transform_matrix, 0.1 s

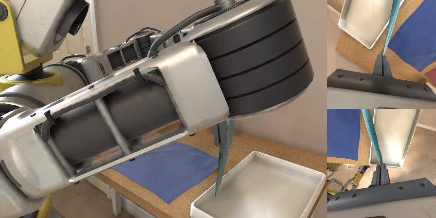R 394 3 184, 15 -7 -99, 89 -41 17, 2. L 491 210 183, 14 -7 -99, -89 42 -16, 2. Base. Camera 224 -480 426, 10 94 -33, 99 -11 0
right matrix: 0.420 0.895 0.152 0.394 0.908 -0.414 -0.070 0.003 0.001 0.167 -0.986 0.184; gripper: 0.002
left matrix: -0.424 -0.895 0.141 0.491 -0.906 0.419 -0.066 0.210 0.000 -0.155 -0.988 0.183; gripper: 0.002
base: 0.000 0.000 0.000

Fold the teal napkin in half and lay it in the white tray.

right matrix: 0.497 0.846 0.192 0.409 0.868 -0.484 -0.116 -0.016 -0.005 0.224 -0.975 0.185; gripper: 0.001
left matrix: -0.501 -0.844 0.190 0.524 -0.865 0.488 -0.113 0.182 0.002 -0.221 -0.975 0.184; gripper: 0.000
